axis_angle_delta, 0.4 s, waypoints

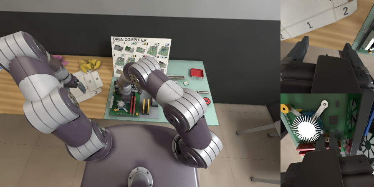R 371 111 45, 0 -1 -100, 99 10 -1, 14. L 369 426 152, 1 0 -100, 0 -100 0, 94. Base. Camera 7 6 808, 48 2 -88, 5 -100 0

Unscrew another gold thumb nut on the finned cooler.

right position: 0.0 0.0 -0.1; rotation: 0.01 0.00 1.00 52.2; gripper: 0.0
left position: 0.0 0.0 0.0; rotation: 1.00 0.08 0.01 0.1
base: 0.0 0.0 0.0
